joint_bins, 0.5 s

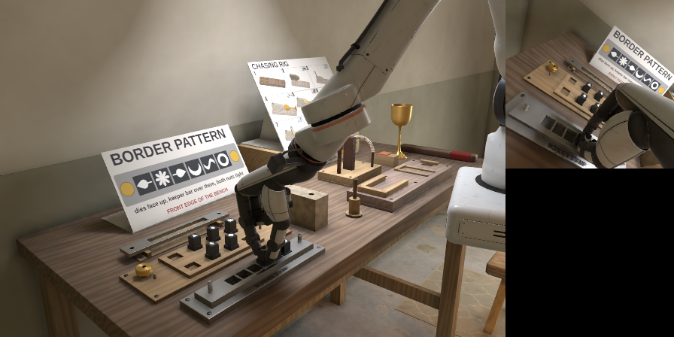R joints -55 25 114 -70 51 103, 472 379 53, 0 0 -100, 95 -30 0, 3, tips 22 48 177, 23 82 179, 9 64 89, -14 61 80, -31 59 72. Torso joints 506. Base. Camera 149 996 413, 46 -84 -29, -88 -48 -3

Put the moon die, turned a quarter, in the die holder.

128 129 128 127 127 130 0 127 122 130 126 134 131 128 128 128 128 128 128 128 128 128 128 128 128 128
